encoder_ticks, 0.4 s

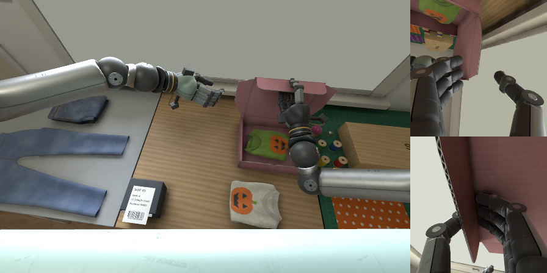R joints 49 58 -108 115 84 -24 -144, 593 -284 273, 98 0 19, 19 -2 -98, 7, tips 0 -18 146, 23 6 145, 0 7 145, -23 6 145. L joints 77 44 -91 103 -22 3 -14, 603 -27 255, 31 -82 -47, 93 36 -1, 50, tips 0 35 145, 23 -33 147, 0 -33 147, -23 -33 147. Torso joints 750. Base. Head 0 57. Camera 122 1 704, 54 0 -84, 0 -100 0
2609,2708,824,3357,3002,1771,410,7,0,-18,146,23,6,145,0,7,145,-23,6,145,2926,2546,1014,3225,1796,2087,1884,50,0,35,145,23,-33,147,0,-33,147,-23,-33,147,750,0,0,2048,2047,2699

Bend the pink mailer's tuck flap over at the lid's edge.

2605,2707,821,3350,3001,1769,414,0,0,-4,141,23,5,145,0,6,145,-23,5,144,2926,2545,1014,3223,1795,2088,1885,50,0,35,145,23,-33,147,0,-33,147,-23,-33,146,750,0,0,2048,2047,2699
